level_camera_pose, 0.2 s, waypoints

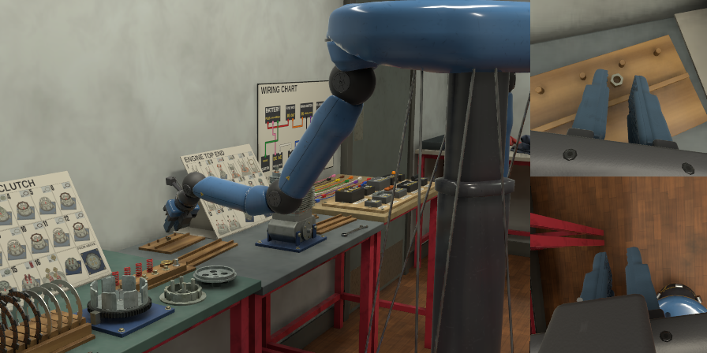R 653 425 2146, 7 86 51, 89 18 -42, 17. L -295 509 2080, -40 71 58, 82 0 57, 22. Base. Camera 1349, 0 17 99, 100 0 0
R663606787507586551589518458017 L426627770460571558582500557022 B500500500

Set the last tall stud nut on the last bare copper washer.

L425629771
